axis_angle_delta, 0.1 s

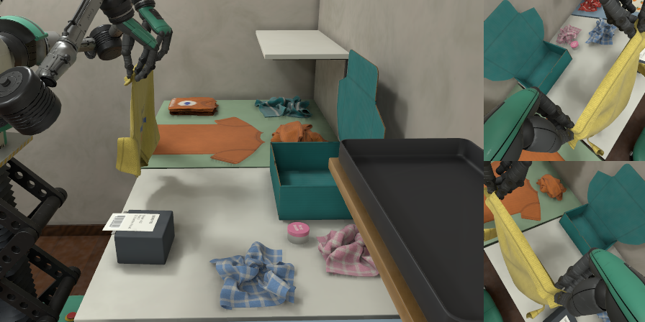R 430 -52 1181, -26 -1 -97, 87 43 -24, 0, tips 14 37 125, 22 52 126, 3 52 126, -12 47 122, -28 49 110. L 432 166 1179, -25 0 -97, -88 43 23, 0, tips 14 -40 125, 22 -52 126, 5 -51 125, -12 -47 122, -28 -49 109. Base. Camera 666 -1144 1418, 2 92 -40, 100 -2 0

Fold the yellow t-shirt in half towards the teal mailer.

right position: 0.0 0.0 -0.1; rotation: -0.14 0.81 0.57 0.1; gripper: 0.0; thumb: 0.6 4.1 -2.3; index: -0.3 -2.6 -1.3; middle: 0.2 -1.3 -0.7; ring: 0.0 0.0 0.0; little: 0.0 0.0 0.0
left position: 0.0 0.0 0.0; rotation: -0.13 0.57 -0.81 0.1; thumb: 0.6 -4.0 -2.3; index: -0.3 2.5 -1.2; middle: 0.0 1.1 -0.6; ring: 0.0 0.0 0.0; little: 0.0 0.0 0.0
base: 0.0 0.0 0.0
